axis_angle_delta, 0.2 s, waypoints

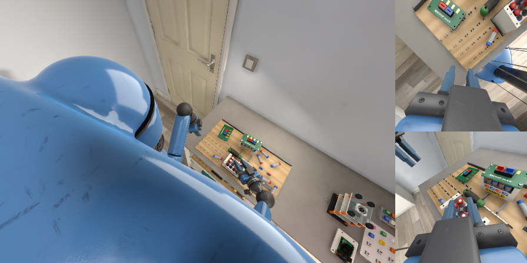R 394 0 118, 47 77 -44, 83 -55 -6, 30. L 378 294 156, 20 -25 -95, -79 -61 0, 30. Base. Camera 79 43 874, 36 32 -88, 66 -75 0

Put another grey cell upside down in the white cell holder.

right position: 2.9 -9.4 -1.0; rotation: -0.49 0.77 -0.41 24.9
left position: 0.1 0.1 0.1
base: 0.0 0.0 0.0
